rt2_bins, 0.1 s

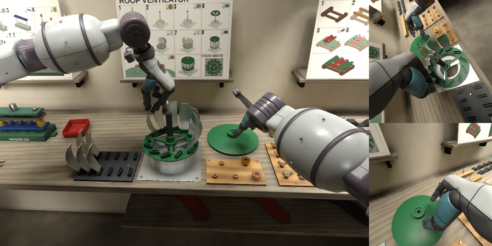R 940 -152 69, 22 49 -84, 91 -41 0, 38, tips 21 18 153, 22 98 154, 8 54 93. L 787 137 180, -11 38 -92, -50 78 38, 0, tips 22 -48 153, 25 -65 155, 9 -56 79. Base. Camera 196 -264 574, 75 36 -55, 41 -91 -3

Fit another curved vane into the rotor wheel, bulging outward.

0 128 128 128 128 128 128 173 128 128 128 128 128 128 128 128 128 132 126 128 128 128 115 255 128 128 128 128 128 128 128 128 128 128 128 128
